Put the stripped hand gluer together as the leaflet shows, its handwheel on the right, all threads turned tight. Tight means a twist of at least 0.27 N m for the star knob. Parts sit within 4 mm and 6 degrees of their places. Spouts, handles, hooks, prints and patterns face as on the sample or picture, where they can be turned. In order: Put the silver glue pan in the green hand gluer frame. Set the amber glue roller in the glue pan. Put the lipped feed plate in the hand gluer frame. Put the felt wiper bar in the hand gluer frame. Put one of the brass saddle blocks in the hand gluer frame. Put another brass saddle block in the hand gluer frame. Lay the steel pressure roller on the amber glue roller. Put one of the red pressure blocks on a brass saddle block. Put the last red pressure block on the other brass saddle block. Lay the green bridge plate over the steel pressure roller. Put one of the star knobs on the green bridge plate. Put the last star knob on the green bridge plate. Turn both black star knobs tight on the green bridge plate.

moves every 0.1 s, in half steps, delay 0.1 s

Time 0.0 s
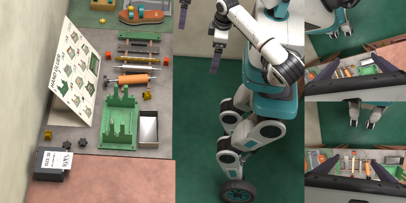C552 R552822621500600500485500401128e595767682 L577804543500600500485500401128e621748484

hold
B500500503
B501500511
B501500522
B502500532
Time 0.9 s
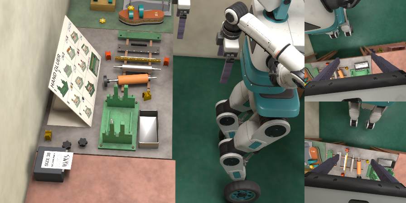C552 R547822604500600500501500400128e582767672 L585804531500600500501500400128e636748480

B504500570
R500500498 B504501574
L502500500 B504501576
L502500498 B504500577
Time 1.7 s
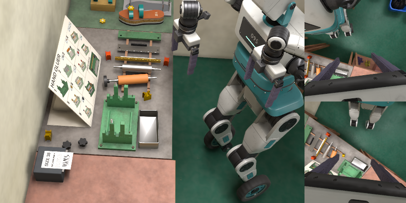C552 R549822553500600500545500411128e550766630 L615804504500600500546500411128e683748481

B503501558
B502501550
R500500502 B502500541
L498500502 B502500531
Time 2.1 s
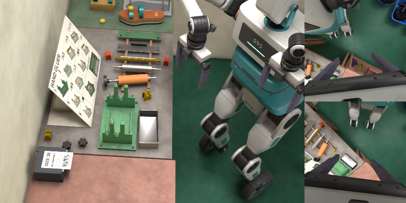C552 R556822535500600500560500420128e543766610 L630804498500600500560500420128e702748487

B501500521
B500500511
R500500502 L500500500 B504500505
B514500509
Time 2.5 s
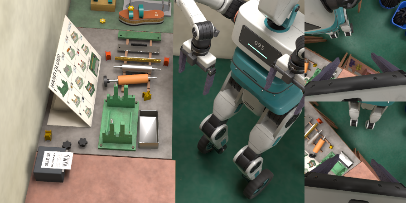C552 R559822529500600500565500424128e541767602 L634804497500600500565500424128e708748491

B527500518
B539501527
R499502494 B549501533
L500500498 B556502538
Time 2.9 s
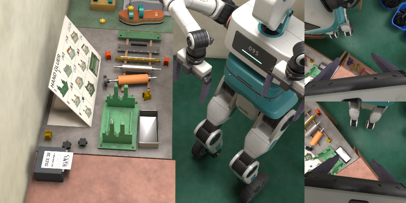C552 R552822515500600500569500428128e533767589 L630804487500600500569500428128e705748487

B560502541
B560502542
B557502539
B550502535
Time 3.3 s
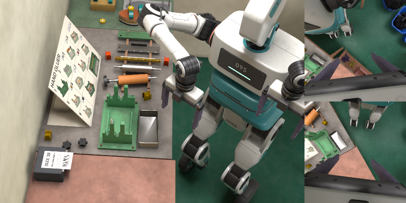C552 R543822484500600500578500437128e515767556 L623804467500600500578500437128e698748477

B541502529
B531501522
R502498504 B518500513
B506500502
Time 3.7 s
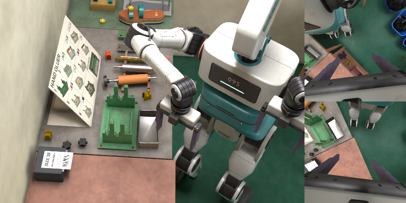C552 R539822464500600500583500444128e504767530 L621804453500600500583500444128e694748468

B501500488
B502500473
R496500500 L496500498 B506500458
R494502499 L494502497 B508500446
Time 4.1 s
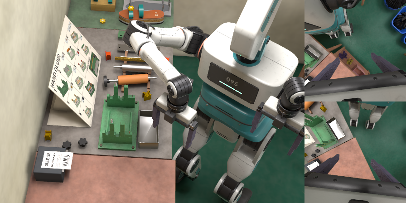C552 R535822468500600500580500439128e502767532 L616803452500600500580500440128e691748464

B510499438
L500500502 B510499434
B509499435
R500500500 B508500440
